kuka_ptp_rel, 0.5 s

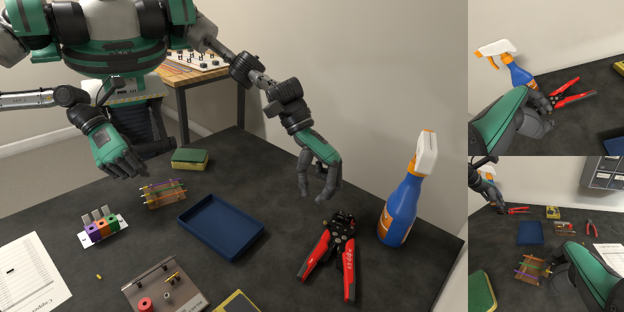R joints 61 50 -70 122 35 -57 87, 482 -29 70, 1 50 -87, 100 -3 0, 6, tips 15 32 124, 16 62 126, 6 43 74, -10 40 66, -21 39 60. L joints 63 30 -41 65 27 -64 60, 731 277 74, 21 -22 -95, -83 -55 -5, 14, tips 15 -33 124, 24 -61 125, 7 -62 125, -10 -40 66, -22 -39 60. Torso joints 225. Base. Camera 1059 -67 457, -76 36 -54, 43 90 0

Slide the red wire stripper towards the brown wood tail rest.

R: PTP_REL {A1 0.01, A2 -0.07, A3 -0.01, A4 0.15, A5 -0.15, A6 -0.20, A7 0.13}
L: PTP_REL {A1 13.31, A2 -14.68, A3 -1.06, A4 -31.48, A5 -2.13, A6 10.21, A7 -5.24}
L: GRIP(80.5)
L: SET_thumb({thumb_x -0.1, thumb_y 28.2, thumb_z 0.2})
L: SET_index({index_x 0.0, index_y -26.7, index_z -0.2})
L: SET_middle({middle_x 0.1, middle_y -27.0, middle_z 0.1})
